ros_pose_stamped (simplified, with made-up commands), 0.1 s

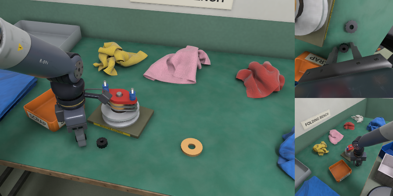R 458 -5 17, 0 -1 -100, -84 -53 1, 42. Camera 37 -313 559, 74 21 -64, 27 -96 0
pose: {position: {x: 0.4579, y: -0.0046, z: 0.0167}, orientation: {x: 0.876, y: -0.482, z: 0.000, w: 0.004}}
gripper: {position: 0.0419}

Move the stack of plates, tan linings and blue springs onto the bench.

pose: {position: {x: 0.4576, y: -0.0039, z: 0.0202}, orientation: {x: 0.876, y: -0.482, z: 0.000, w: 0.003}}
